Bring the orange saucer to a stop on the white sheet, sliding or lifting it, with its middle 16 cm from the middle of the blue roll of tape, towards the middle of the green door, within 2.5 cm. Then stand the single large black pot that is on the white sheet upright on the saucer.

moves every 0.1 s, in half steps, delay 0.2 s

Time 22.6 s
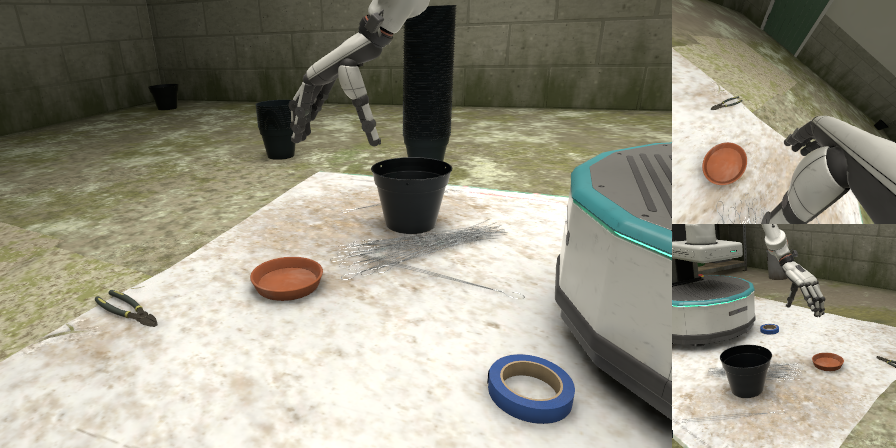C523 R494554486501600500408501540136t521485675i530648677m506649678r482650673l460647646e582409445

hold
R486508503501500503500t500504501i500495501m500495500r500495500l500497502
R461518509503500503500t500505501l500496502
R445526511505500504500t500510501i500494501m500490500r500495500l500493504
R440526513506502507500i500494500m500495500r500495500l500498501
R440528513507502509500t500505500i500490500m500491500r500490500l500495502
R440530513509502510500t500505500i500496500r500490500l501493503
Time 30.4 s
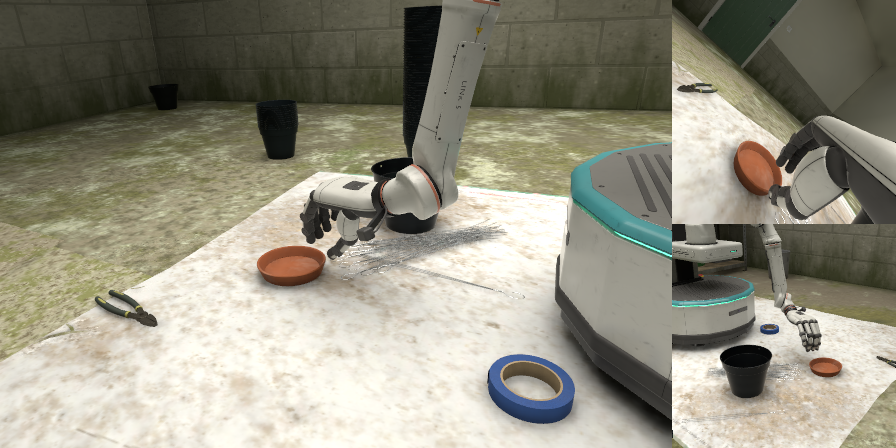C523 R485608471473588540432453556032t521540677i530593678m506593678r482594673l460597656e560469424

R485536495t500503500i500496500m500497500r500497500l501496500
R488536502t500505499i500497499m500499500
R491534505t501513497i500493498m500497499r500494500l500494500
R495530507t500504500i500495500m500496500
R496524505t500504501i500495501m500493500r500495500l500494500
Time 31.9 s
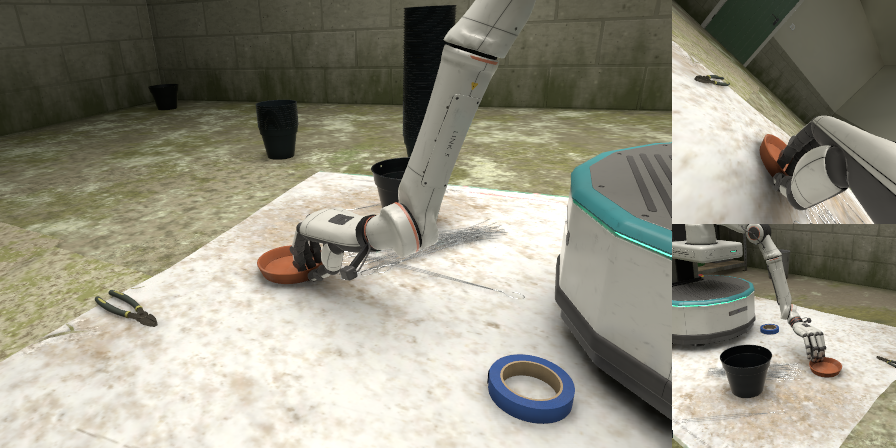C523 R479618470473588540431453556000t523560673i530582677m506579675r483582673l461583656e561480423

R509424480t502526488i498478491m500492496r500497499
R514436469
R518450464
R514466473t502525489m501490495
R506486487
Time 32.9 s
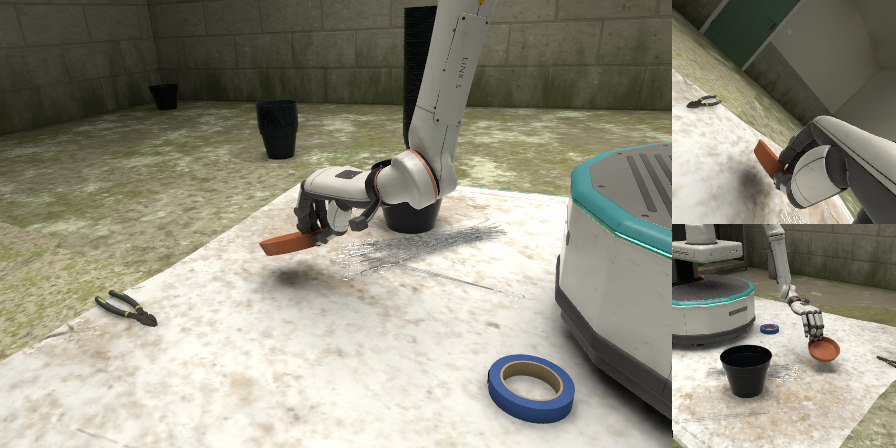C523 R483597462473588539431454556000t522561673i529583678m506581677r483580672l461581655e558457419

R537498435503502499500
R547498418504502500500
R553500408505502498500
R555502404503504497500
R554500406503504497500
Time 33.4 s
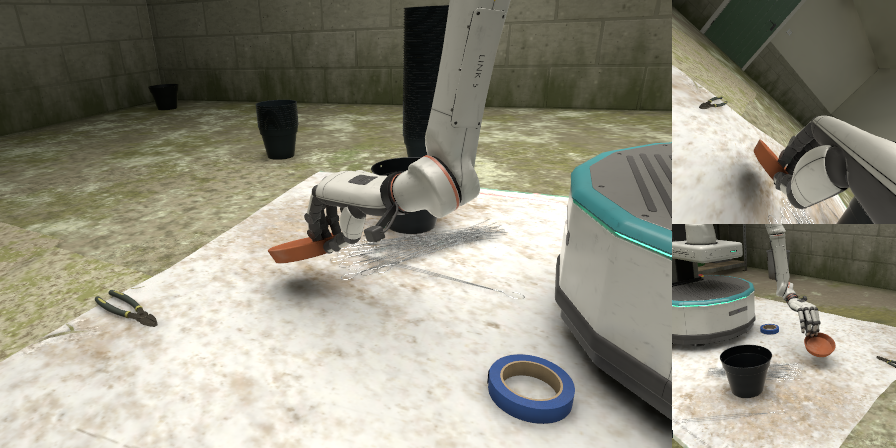C523 R492597447474587541432453556000t522561673i529583678m506581677r482580672l461581655e557454404

R555500404
R555500404503502497500
R557500405502504496500
R555500404502504496500
R555500404503504497500t501524489i499477491m500488494
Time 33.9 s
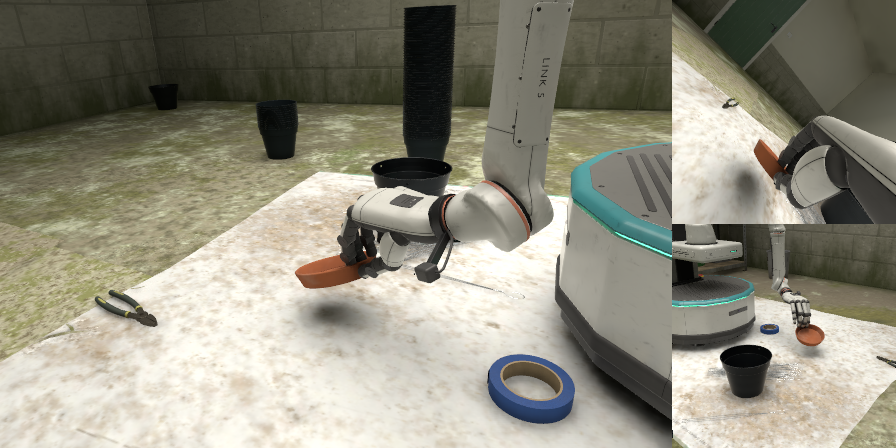C523 R507596422477587544433453557000t522561673i529583678m506581677r482580672l461581655e562453380

R556500407503502497500
R557502405502502495500
R558502403502504495500
R556504402
R551522413502502496500
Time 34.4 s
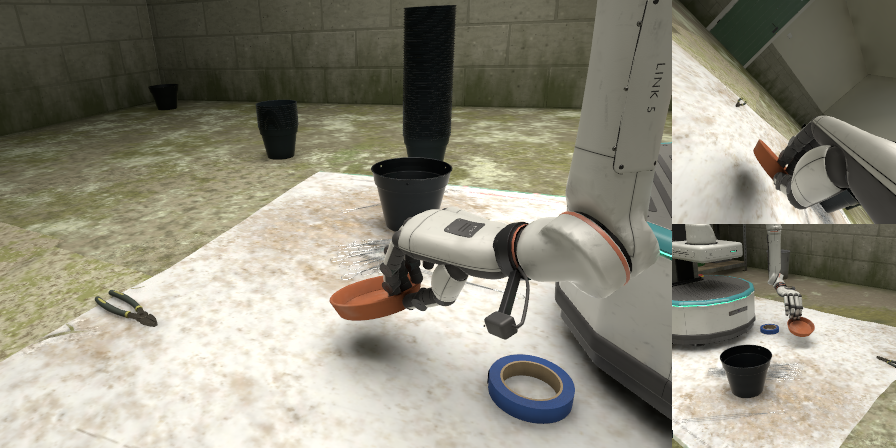C523 R523596397480586547433453558000t522560673i530582678m505581677r482580672l461581655e573453357

R540548433502502496500
R527566457
R513572480
R503566493m501488493r500499500
R501556498
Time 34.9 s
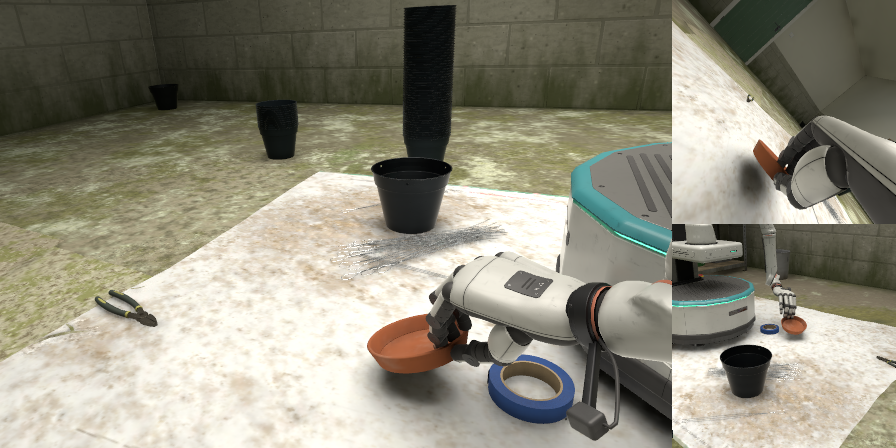C523 R533607380483586549434453559000t522560673i530582678m505581677r482580672l461581655e583466346

R501544498
R501534498
R500522500
R500510500
hold
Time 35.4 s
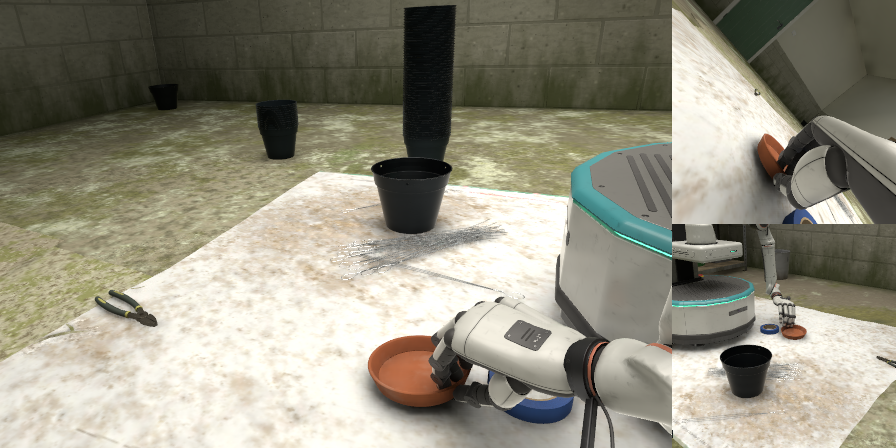C523 R534619379483586549433454558000t522559674i530580677m506579676r482580672l461581655e585477346

Rt499521491i499484493m500493496r500501501
Rt499517494i499486495m500494497r500502501
Rt499509497i499493497m500497498r500501501
Rt500501500i500501500m501500500r500499500
Rt501500499m500501500r500500499l500501500
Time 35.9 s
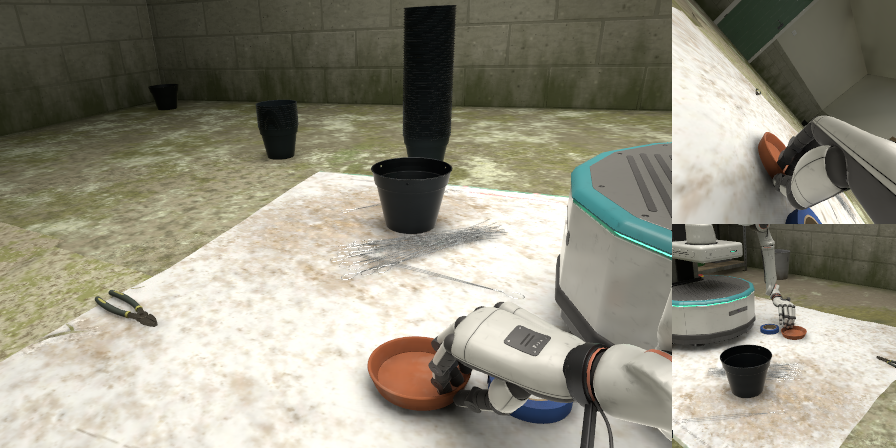C523 R534620379483586548433454559000t522557675i530579677m506578675r482581673l461581655e585478347

Rt501499499i501502500m500502500r500501499l500502500
Rt500499499i500502500m500502500r500503499l500503500
Rt500499500i500503500m500503500r500503500l500504500
Rt500498500i500503500r500503500l500504500
hold
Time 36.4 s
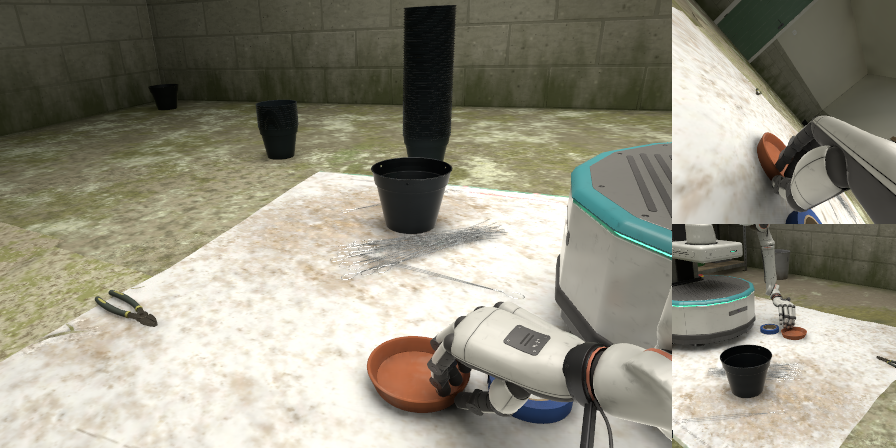C523 R534620379483586548433454559006t523555674i530583677m506581676r482583672l461583655e585478347

R503492499t499492501i500505500m500506501r500507500l500508500
R503476497t499489502i500508501m500509502r500509500l501510500
R506456496t499489502m500509502
R507438499500502500500t500493501
R501438522500504500500
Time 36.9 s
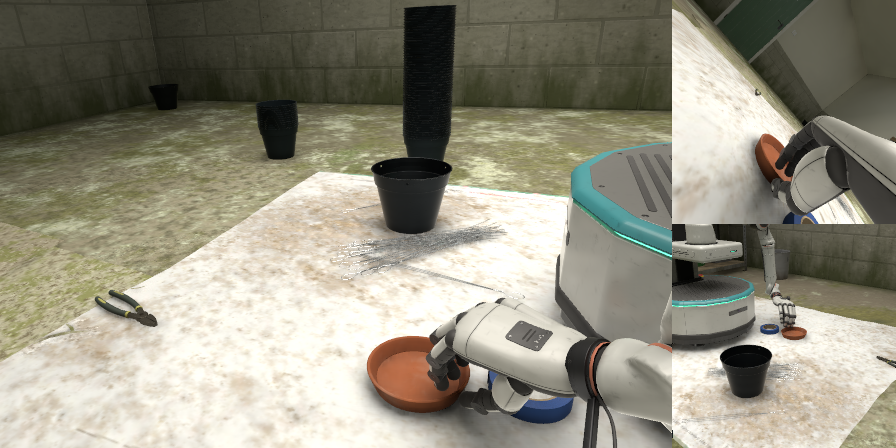C523 R534616379483586548433454559023t522546676i530590678m506589677r482592672l461594656e584472345

R488454562497506501500t500498500m500501500
R479472593497508501500
R477480603498508504500
R474482604498508504500
R473482606498508504500
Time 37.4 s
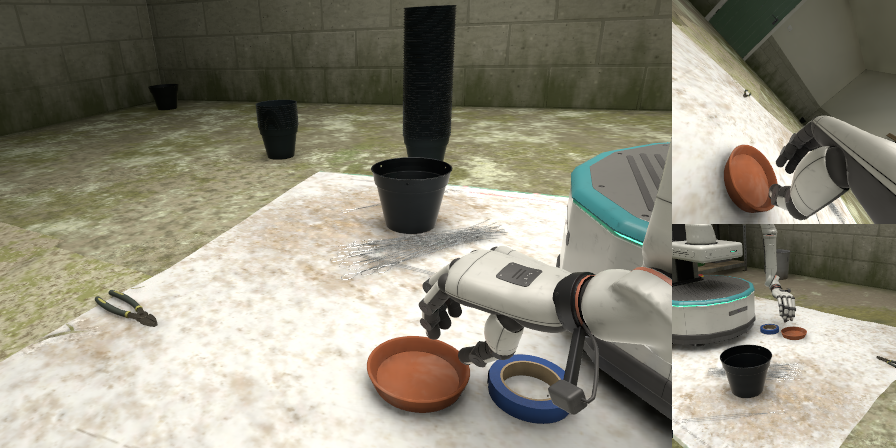C523 R532603392485587547436455563031t521540676i530593678m506593678r482594672l461596655e575458355

R473482606498510504500
R477484603498510505500
R480482607499508506500
R485482605499508506500
R491482605498510504500
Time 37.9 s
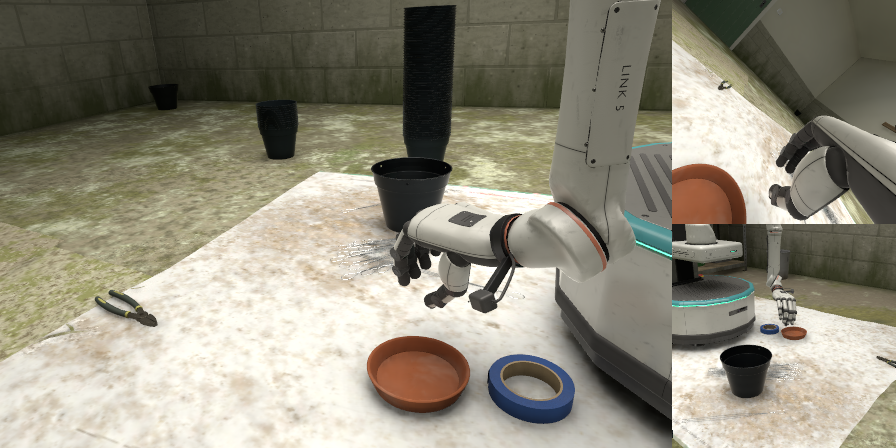C523 R526599418486588545442456568031t521540676i530593678m506593678r482594672l461596655e565453372

R495480607498510505500
R501480607499510506500
R508480606499510506500
R512480608499510506500
R517480606498510504500
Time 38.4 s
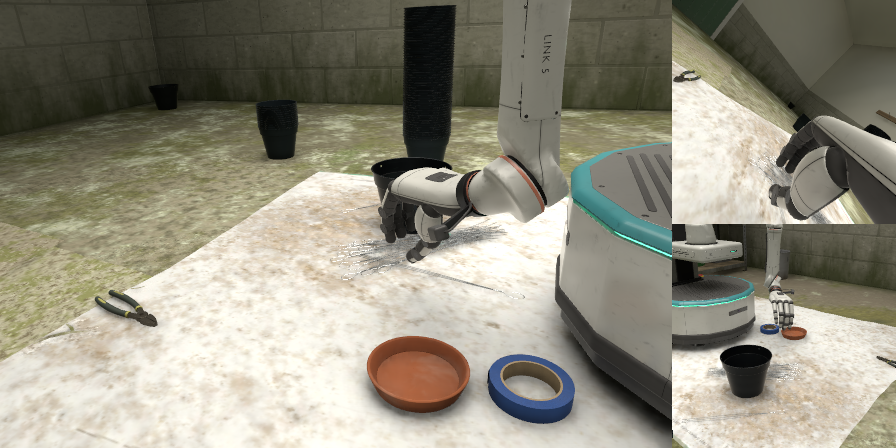C523 R524593449486589543450456575031t521540676i530593678m506593678r482594672l461596655e558446402

R522478605500510504500
R527478603499510506500
R528480602499510506500
R530480601500510504500
R535480600498510505500
